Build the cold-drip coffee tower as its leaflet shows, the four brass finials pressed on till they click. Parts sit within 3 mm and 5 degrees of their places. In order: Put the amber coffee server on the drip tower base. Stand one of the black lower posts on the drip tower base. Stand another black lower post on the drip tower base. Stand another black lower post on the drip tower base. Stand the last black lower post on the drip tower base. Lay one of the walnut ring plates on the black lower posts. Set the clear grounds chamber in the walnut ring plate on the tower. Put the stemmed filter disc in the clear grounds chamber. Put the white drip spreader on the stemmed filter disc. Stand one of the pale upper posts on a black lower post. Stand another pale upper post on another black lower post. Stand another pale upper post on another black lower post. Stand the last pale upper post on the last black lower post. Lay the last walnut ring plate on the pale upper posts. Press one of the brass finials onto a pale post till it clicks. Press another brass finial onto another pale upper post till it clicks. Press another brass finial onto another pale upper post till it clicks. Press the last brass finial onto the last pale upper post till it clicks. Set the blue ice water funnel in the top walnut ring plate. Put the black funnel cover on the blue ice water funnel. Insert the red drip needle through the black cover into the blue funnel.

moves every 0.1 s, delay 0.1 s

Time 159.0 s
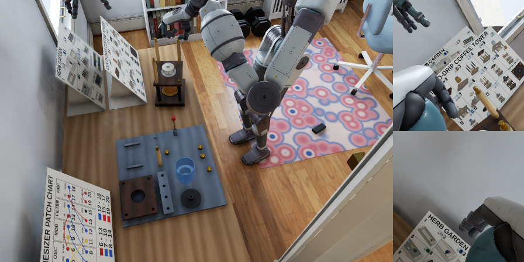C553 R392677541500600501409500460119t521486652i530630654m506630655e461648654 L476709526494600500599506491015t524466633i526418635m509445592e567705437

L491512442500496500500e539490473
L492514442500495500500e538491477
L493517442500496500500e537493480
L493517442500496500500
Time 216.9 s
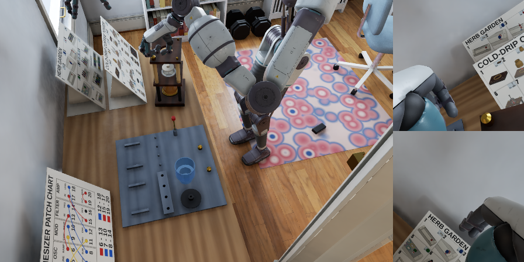C553 R392678541500600501409500460119t521486652i530630654m506630655e461649654 L462711500495600496594506532016t524467633i526416635m509446592e566706438

L529529461501495500500
L528532463500496499500
L527534464500496499500
L526535465500496500500e552499483
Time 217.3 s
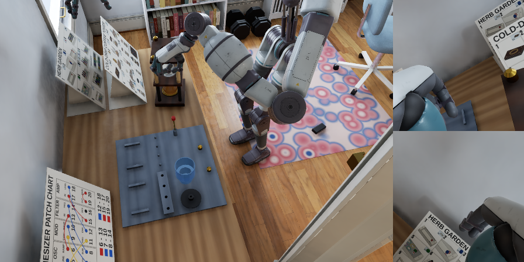C553 R392677541500600501409500460119t521486652i530630654m506630655e461648654 L474723485496600496592505538016t524468633i526416635m509446592e587708430

L526536465501495500500
L526536465501495500500
L525538466501496500500
L524539468500496500500
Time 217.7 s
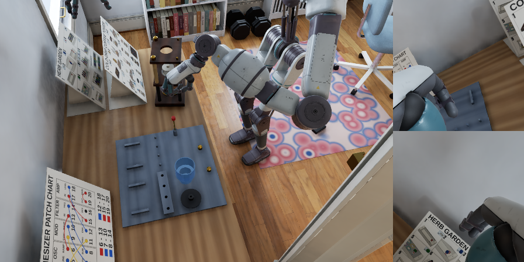C553 R392677541500600501409500460119t521486652i530630654m506630655e461648654 L484738470496600497590504544016t524468633i526416635m509446592e607707425

L524540468500496500500
L523540469500496500500e540491493
L523542469500496500500e537490494
L522542470500496500500
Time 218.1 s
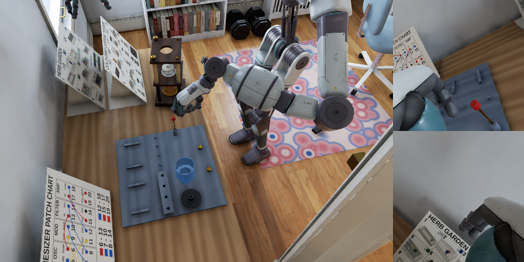C553 R392677541500600501409500460119t521486652i530630654m506630655e461649654 L493754458497600497587504549016t524468633i526416635m509446592e623704422

L522544471501496500500
L520543473501497501500
L518540476500497500500
L514534481500497500500
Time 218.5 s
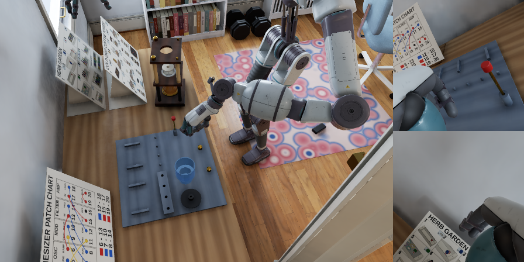C553 R392677541500600501409500460119t521486652i530630654m506630655e461649654 L502771447497600498585504553016t524468633i526416635m509446592e634703422

L510525486
L507518491
L503509495
hold
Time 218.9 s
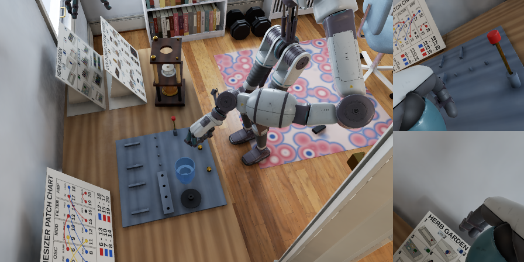C553 R392677541500600501409500460119t521486652i530630654m506630655e461648654 L505779442497600498584503554016t524468633i526416635m509446592e637703423

hold
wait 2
L501507500500499501500
L501515500e500503503
L501520500e499505504
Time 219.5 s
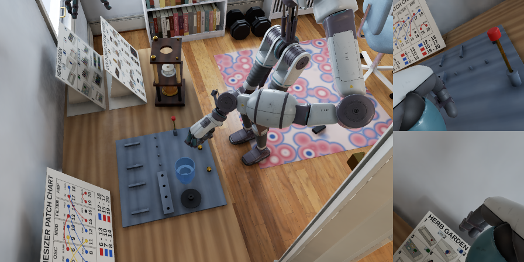C553 R392677541500600501409500460119t521486652i530630654m506630655e461648654 L505781443497600498584504555016t524468633i526416635m509446592e638704423

L499518499
L501519500
L500517500t500498500i500502500
L499512500t500495500i500505500
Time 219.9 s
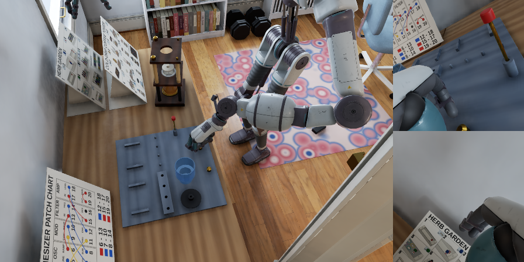C553 R392678541500600501409501460119t521486652i530630654m506630655e461648654 L505788442497600498584504555016t524468633i526416635m509446592e637707425

L500509500
Li501505500
Li501505500
Lt500499500i501505500
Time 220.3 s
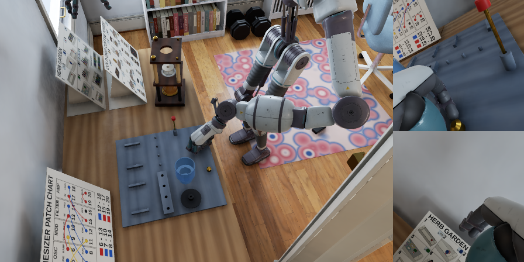C553 R392677541500600501409500460119t521486652i530630654m506630655e461648654 L505791442496600498584504555009t524463634i526422635m509446592e637708426

Lt500498500i500505500
Lt500502500i500501500
Lt501495497i501506497m500500499
Lt501488494i502511493m500500496
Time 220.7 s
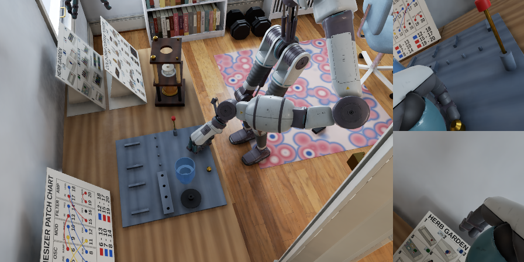C553 R392677541500600501409500460119t521486652i530630654m506630655e461648654 L505791442496600498584504555007t524463634i527425636m509446592e637708426

Lt502483492i503515491
L500497500t502485493m500500496
L500494500t502484494i503515493m500500496
L500486500m500500496
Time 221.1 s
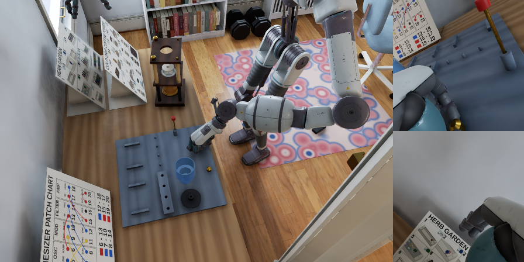C553 R392677541500600501409500460119t521486652i530630654m506630655e461648654 L505791442496600498584504555004t524461632i527427634m509446588e637708426

L500481500m500500496
L500480500t502484493m500500496
L500485501
L500492500m500500496
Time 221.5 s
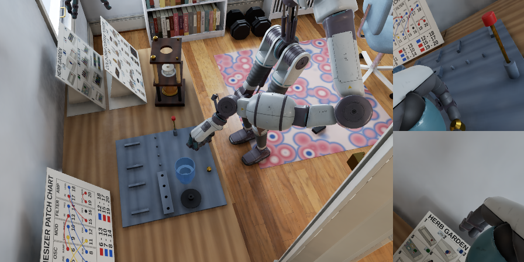C553 R392677541500600501409500460119t521486652i530630654m506630655e461648654 L505784442496600498584504555004t524460633i528427635m509446582e638705424

L500497500
hold
Lm500498499
hold
L499494503500501500500
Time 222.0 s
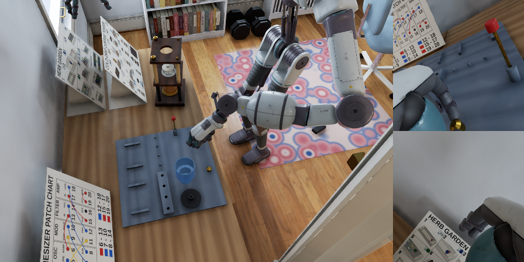C553 R392677541500600501409500460119t521486652i530630654m506630655e461648654 L505783442496600498584504555004t524460633i528427635m509445579e638705424

L498483509500502500500
L496469517500504500500
L494457525500505500500e491490492
L492451529500506499500e487490491
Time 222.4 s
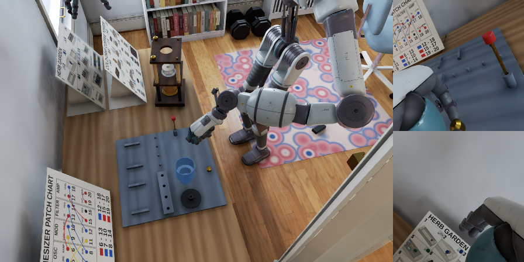C553 R392677541500600501409500460119t521486652i530630654m506630655e461648654 L504774447496600498586505552005t524460633i528427635m509444579e636702422

L492450532500506499500e484493493
L491450534500507499500e482496495
L491451535501508500500e480499497
L490453536501508500500e475501498
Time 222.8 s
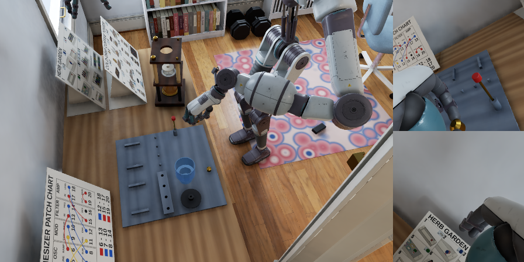C553 R392677541500600501409500460119t521486652i530630654m506630655e461648654 L501754460496600497590505544005t524460633i528427635m509444579e630700420

L490455538500508500500e470503499
L489455540500508500500
L489457541500509499500
L488459543500509499500
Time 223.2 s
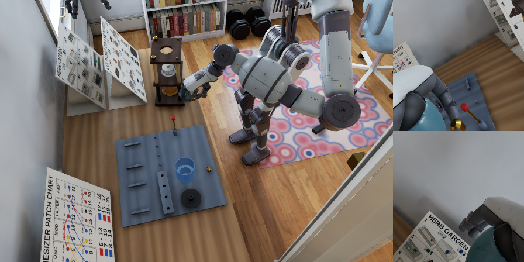C553 R392677541500600501409500460119t521486652i530630654m506630655e461648654 L497736475495600498594505534005t524460633i528427635m509444579e617702420

L488461544500509499500
L488464546501510500500
L487466548500510500500e448505512
L487470550500510500500e444504515
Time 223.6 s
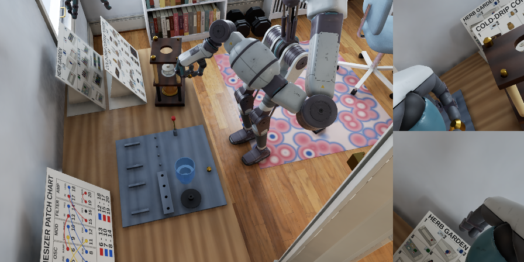C553 R392677541500600501409500460119t521486652i530630654m506630655e461648654 L492721493495600499598505521005t524460633i528427635m509444579e598705425

L486473552500511500500e443504519
L486479554500512499500e445505523
L484481555500512500500e445504527
L484487557501512500500e449504529
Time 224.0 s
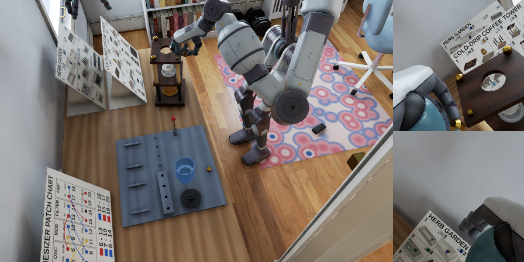C553 R392677541500600501409500460119t521486652i530630654m506630655e461648654 L487710514495600499600505506005t524460633i528427635m509444579e575707434

L485495557501511500500t504484493e453506531
L486500554500511500500e460506530
L487504547500510501500e469506527
L490507537501508501500e480506521
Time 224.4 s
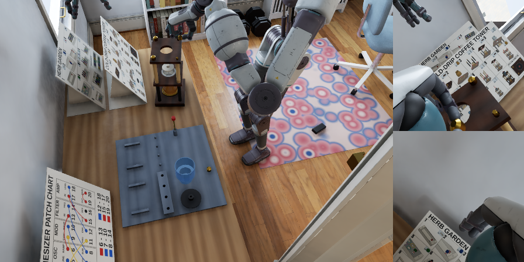C553 R392677541500600501409500460119t521486652i530630654m506630655e461648654 L481708537495600500599505490005t525460633i528427635m509444579e558709446

L494508526501506500500
L496505514
L498502505
L500501501
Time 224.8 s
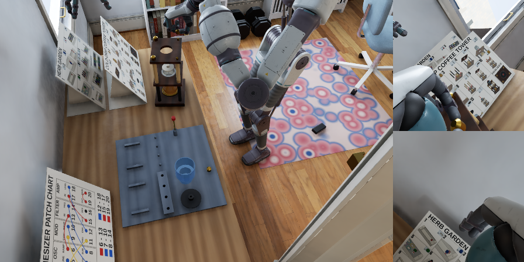C553 R392677541500600501409500460119t521486652i530630654m506630655e461648654 L478711546495600500598505483005t525460633i528427635m509444579e554710450

hold
hold
L500509500499500501500
L499518500498500501500
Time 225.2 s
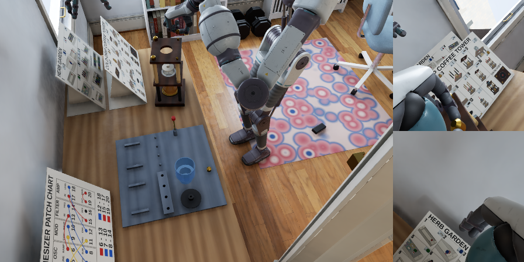C553 R392677541500600501409500460119t521486652i530630654m506630655e461648654 L478711547495600501598505483005t525460633i528427635m509444579e555711450

L500519500
L500512499
L500508500
L500508500
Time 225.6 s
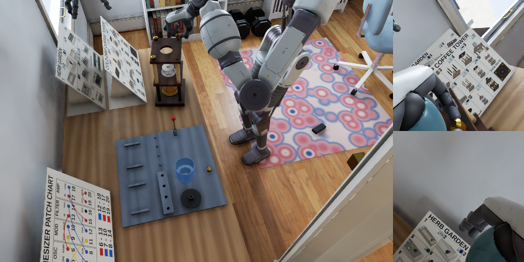C553 R392677541500600501409500460119t521486652i530630654m506630655e461648654 L478717546494600499598506483005t525460633i528427635m509444579e558713450

hold
hold
hold
hold
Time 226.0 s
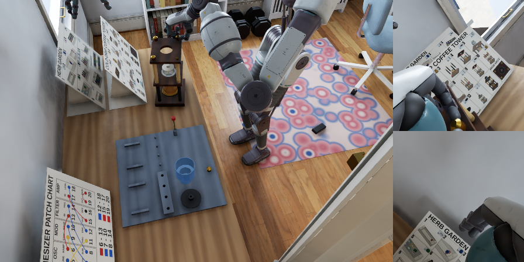C553 R392677541500600501409500460119t521486652i530630654m506630655e461648654 L478719546494600499598506483005t525460633i528427635m509444579e558714450

L500503500
L500507500
L500509500
L500509500
L500511500
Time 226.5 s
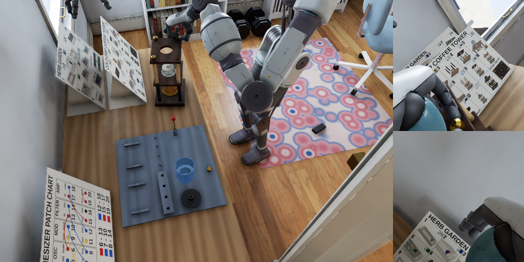C553 R392677541500600501409500460119t521486652i530630654m506630655e461648654 L478720547494600499598506483005t525460632i528427634m509444579e559714450

L500512500
Lt501485494
hold
L500506499
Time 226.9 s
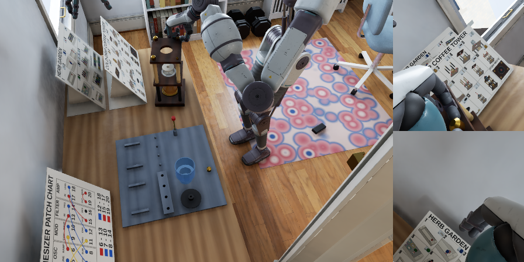C553 R392678541500600501409500460119t521486652i530630654m506630655e461649654 L478721547494600499598506483005t525461631i528427634m509444579e560715450

L500501499
L500497500
L500494500
L500495500
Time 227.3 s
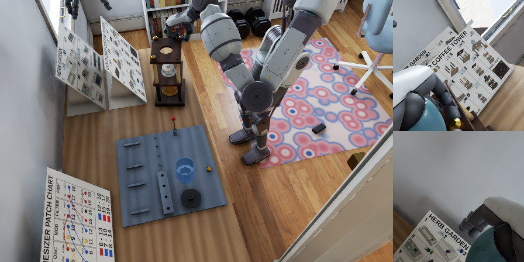C553 R392678541500600501409501460119t521486652i530630654m506630655e461649654 L478720547494600499598505483005t524461632i528427635m509444579e559715450

L500496500
hold
hold
hold
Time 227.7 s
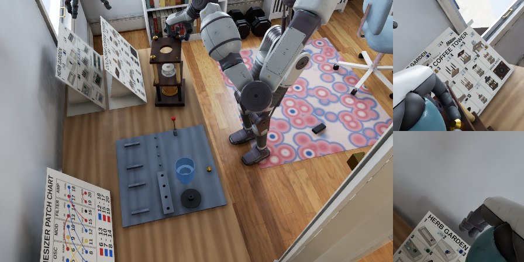C553 R392677541500600501409500460119t521486652i530630654m506630655e461648654 L478719546494600499598506483005t524461632i528427635m509444579e559714451

L500502500
L500504500t502488495i502512494
Lt500496498i500504498
Lt500501500i499500500
Li499499500
